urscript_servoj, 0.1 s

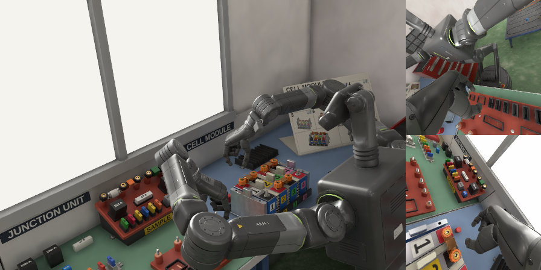R joints 124 18 -88 99 86 -71 50, 489 61 1012, -1 0 -100, 82 57 -1, 19, tips 14 23 125, 15 70 125, 6 43 74, -10 40 66, -21 39 59. L joints 149 70 -121 103 146 -110 -98, 329 335 1003, 0 -1 -100, 76 65 0, 20, tips 15 -22 124, 15 -71 126, 7 -43 74, -10 -40 66, -22 -39 59. Torso joints 173. Base. Camera -412 1020 1724, 68 -61 -41, -69 -72 -8
servoj([2.1607, 0.3196, -1.5377, 1.7210, 1.5068, -1.2345, 0.8770]) # right
rq_move(205) # right
set_thumb([0.014, 0.023, 0.125]) # right
set_index([0.015, 0.070, 0.125]) # right
set_middle([0.006, 0.043, 0.074]) # right
set_ring([-0.010, 0.040, 0.066]) # right
set_little([-0.021, 0.039, 0.059]) # right
servoj([2.5998, 1.2207, -2.1128, 1.8035, 2.5509, -1.9245, -1.7135]) # left
rq_move(202) # left
set_thumb([0.015, -0.022, 0.124]) # left
set_index([0.015, -0.071, 0.126]) # left
set_middle([0.007, -0.043, 0.074]) # left
set_ring([-0.010, -0.040, 0.066]) # left
set_little([-0.022, -0.039, 0.059]) # left
set_torso([0.173])
set_base([0.000, 0.000, 0.0000])

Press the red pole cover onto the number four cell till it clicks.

servoj([2.0485, 0.3019, -1.5392, 1.6412, 1.5045, -1.1365, 0.6368]) # right
set_thumb([0.014, 0.023, 0.124]) # right
rq_move(201) # left
set_index([0.015, -0.072, 0.126]) # left
set_little([-0.021, -0.039, 0.059]) # left
